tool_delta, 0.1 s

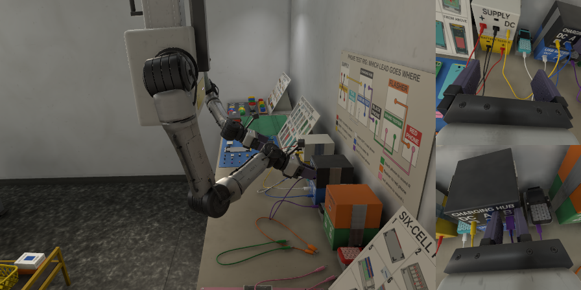R 314 539 1019, 90 44 -6, -7 0 -100, 24. L 182 513 1264, 90 43 -6, -7 0 -100, 94. Base. Camera 681, -2 37 93, 100 6 0

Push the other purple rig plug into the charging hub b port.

R511509483496500502526 L500500500 B500500500
